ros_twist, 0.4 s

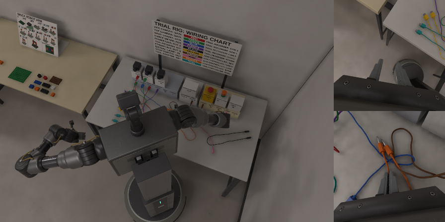R 363 -334 17, 50 5 -87, 9 -100 -1, 3. L 392 341 209, 34 -16 -93, -42 -91 0, 36. Base. Camera -498 65 1874, 44 -18 -88, -39 -92 -1

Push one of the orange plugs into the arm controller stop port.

right_twist: {linear: {x: -0.067, y: 0.005, z: 0.088}, angular: {x: 0.00, y: 0.00, z: -0.08}}
right_gripper: {position: 0.000}
left_twist: {linear: {x: 0.000, y: 0.000, z: 0.000}, angular: {x: 0.00, y: 0.00, z: 0.00}}
left_gripper: {position: 0.036}
cmd_vel: {linear: {x: 0.000, y: 0.000}, angular: {z: 0.000}}
